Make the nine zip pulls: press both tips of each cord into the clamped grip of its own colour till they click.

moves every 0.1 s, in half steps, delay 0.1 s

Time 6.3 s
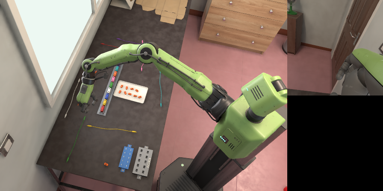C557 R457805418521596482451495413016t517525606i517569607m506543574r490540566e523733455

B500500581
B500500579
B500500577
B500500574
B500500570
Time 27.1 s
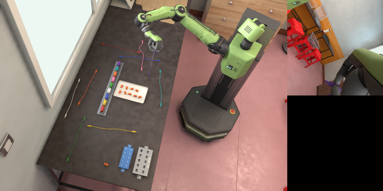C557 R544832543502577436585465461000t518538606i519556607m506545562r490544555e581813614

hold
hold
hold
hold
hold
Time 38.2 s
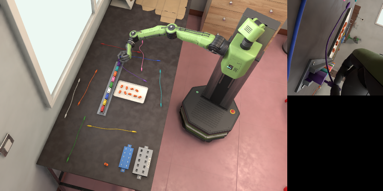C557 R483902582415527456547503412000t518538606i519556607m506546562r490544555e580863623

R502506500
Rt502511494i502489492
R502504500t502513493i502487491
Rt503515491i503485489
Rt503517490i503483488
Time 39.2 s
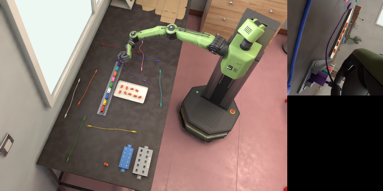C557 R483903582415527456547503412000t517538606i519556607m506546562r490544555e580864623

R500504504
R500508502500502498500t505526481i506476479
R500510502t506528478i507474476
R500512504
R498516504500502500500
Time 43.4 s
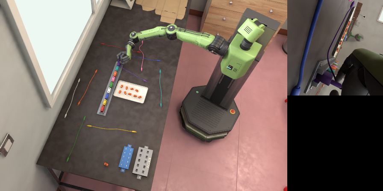C557 R483905583414528458544503410010t517529606i518565608m506543574r490540566e580865623

R523478512502482500500
R529466513502478500500
R519454508499484492500
R502448500498498480500
R489448493499508474500
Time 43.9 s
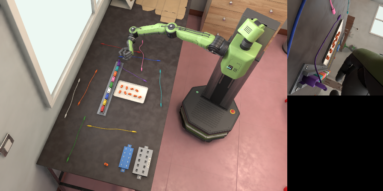C557 R488897585422532447556500417010t517529606i518565608m506543574r490540566e579860623

R487450491499512472500
R489452493499512472500
R491456493497512474500
R491462493498510478500
R493468495498508484500
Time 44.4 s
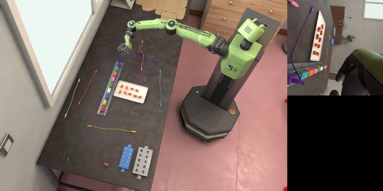C557 R485885584427551453546486412010t517529606i518565608m506543574r490540566e577850621

R496478496499506490500
hold
hold
R502502500500500500500
R502500500
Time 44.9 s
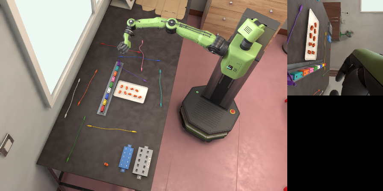C557 R484881583429555456542482411010t517529606i518565608m506543574r490540566e576847620

B499500501
B491500509
B478500522
B463499536
R504496502 B452498547
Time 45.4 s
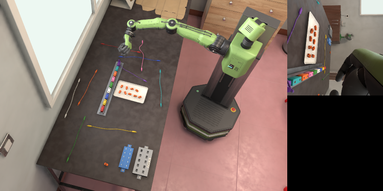C557 R487882579431555453546482413010t517529606i518565608m506543574r490540566e577847620

B444497555
R502498498 B441497558
B441497557
R500500500 B444497554
B452498547
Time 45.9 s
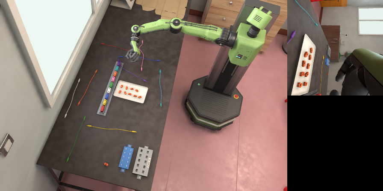C557 R505881563443555439563482424010t517529606i518565608m506543574r490540566e583846621

B463498535
B477499522
R500502498
R498502500
hold
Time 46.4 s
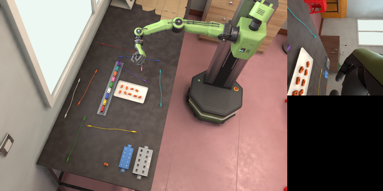C557 R513881557448555434570482430010t517529606i518565608m506543574r490540566e587847622

hold
hold
R502504498501504494500
R501510494505508485500
R503514492506512479500
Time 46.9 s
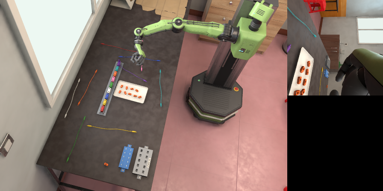C557 R513882557449557436568481429010t517529606i518565608m506543574r490540566e587847622

R505514491505514475500
R505516491507516473500
R505518491509518471500
R507518491509518469500
R507518493507518469500
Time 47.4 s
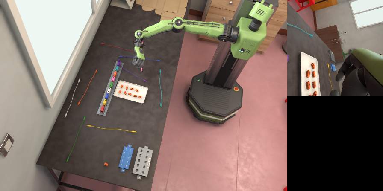C557 R514887555457573447550471419010t517529606i518565608m506543574r490540566e587845621

R507518493507518471500
R509520493509518471500
R509518493509520471500
R511518493507520471500
R511520493507520471500
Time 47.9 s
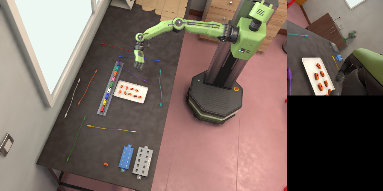C557 R517893553471587460526466409010t517529606i518565608m506543574r490540566e587843620

R511520493507520471500
R513518493507520471500
R513518493507520471500
R513518493509520471500
R513520493509520471500
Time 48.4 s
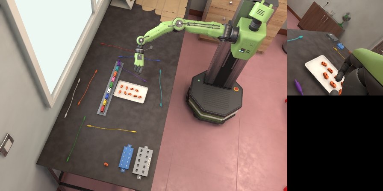C557 R521899552490595469499469405010t517529606i518565608m506543574r490540566e586842618

R515520492507520473500e499494490
R515518492507522473500
R517516494507522473500
R517520494507522471500
R516520494509522473500
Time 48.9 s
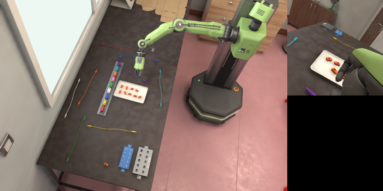C557 R526904550510597476473480406010t517529606i518565608m506543574r490540566e586840615

R517518494509522473500
R517518494507522473500
R517516494507520475500
R514516495506516481500
R512518497507514487500
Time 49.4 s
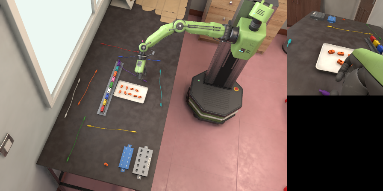C557 R531909549529593480452496412010t517529606i518565608m506543574r490540566e586839612

R506524499506508495500
R502528500505502506500
R500520500
hold
hold
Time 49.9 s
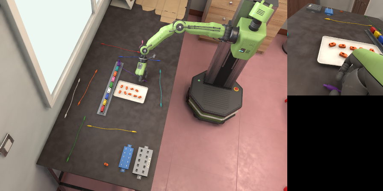C557 R533915549529594482448500415010t517529606i518565608m506543574r490540566e586840611

hold
R498504498502500502500
R498510498505500506500
R500512498505500506500
R500512500502500504500t500503500i500497500
R500510500502500504500t501504499i501497499r500500499
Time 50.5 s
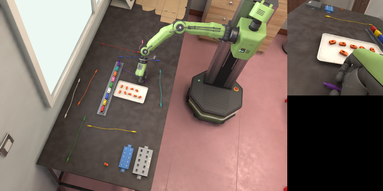C557 R532917549526595484448500415010t517530606i518565608m506543574r490540566e586840611

R500508500502500504500t500502500i500497500r500499500
R502504498t501504498i501496498m500500499r500500499
Rt501508496i502492496m500500497r500500497
R500502500t501513494i502488494
Rt501508497i501492497m500500497r500500497
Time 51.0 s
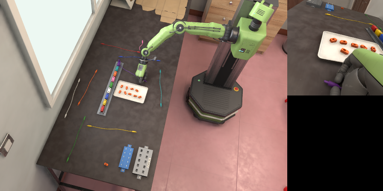C557 R532918548525596485448500415000t518537604i519558605m506543572r490540564e586840610

Rt501509496i501492497m500500497r500500497
Rt501509495i502492496m500500497
Rt501511494i502490495m500500497r500500497
Rt501512494i502489495m500500497r500501497
Rm500500497
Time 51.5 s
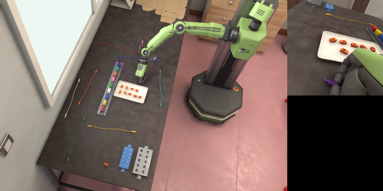C557 R532918549525596485447500415000t519538605i520557606m506543568r490540560e586840610

Rm500500497r500501498
Rt501512493i499488493m500500497r500501498
hold
hold
Rt502512493m500502499r500501499
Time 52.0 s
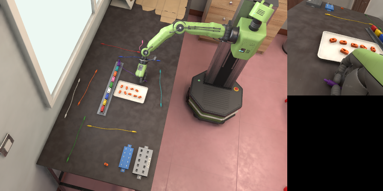C557 R532918549525596485448500415000t517539605i520557607m507544563r490542556e586840610

R500498500500500498500
R500488502497500494500
R498476502495500494500
R492468505493500495500
R479464512496500500500
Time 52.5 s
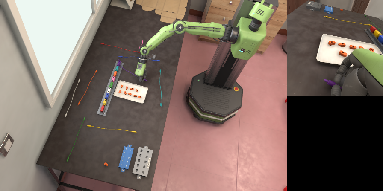C557 R532915549528595483448500415000t517539605i520557607m507545562r490543556e586840611

R460466522501500510500
R445468528506502517500
R435472531511504525500
R436474527511504527500
R442478522511504527500
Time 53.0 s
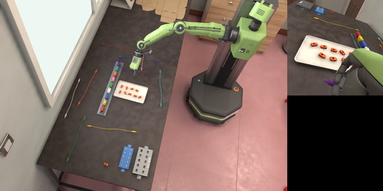C557 R518906556514598486446496416000t517539605i520557607m507545562r490543556e586839609

R450482521508506523500
R458484518508504519500
R471488513506502516500
R484494506503502508500
hold
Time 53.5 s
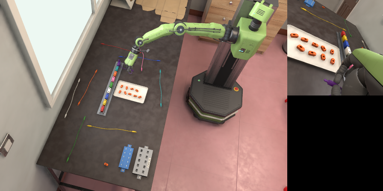C557 R506902561496600493445492417000t517539605i520557607m507545562r490543556e586839607

hold
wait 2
B504500499
Rt503512493 B515500499
R502500498 B530500502
B543501508
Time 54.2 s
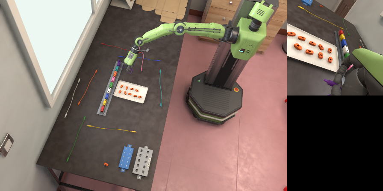C557 R505902562495600493443491418000t517539605i520557607m507545562r490543556e586839606

B551501510
B551501508
R500500502 B542502507
B528502507
B512502504
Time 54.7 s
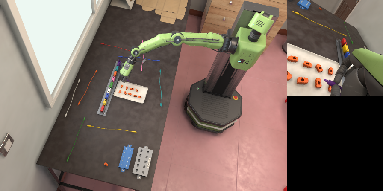C557 R499903536496600493444492418000t518539605i520557607m507545562r490543556e580839581

hold
hold
hold
hold
hold
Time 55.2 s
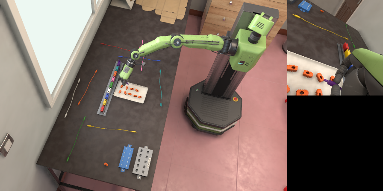C557 R499902531496600493444492417000t518539605i520557607m507545562r490543556e579839577

hold
hold
hold
hold
R494498503498500504500 B500500500
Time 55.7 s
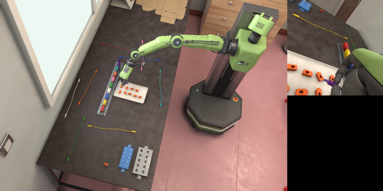C557 R499902532496600493444492417000t518539605i520557607m507545562r490543556e579839577

R488498505497500510500t503512494i501487492
R481498506495500515500
R477496506496500519500
R471494509495500525500
R465494512493502531500
